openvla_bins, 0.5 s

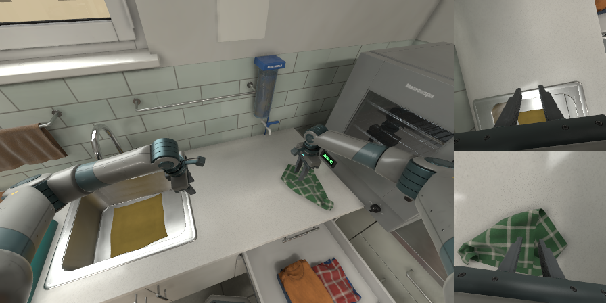R 361 115 887, 2 70 72, -20 -70 69, 38. L -143 138 705, 10 51 85, 22 83 -52, 40. Base. Head 3 45. Camera 1669, 0 -71 -71

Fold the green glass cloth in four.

128 129 129 127 121 124 75 128 128 128 128 128 128 81 128 128 128 128 128
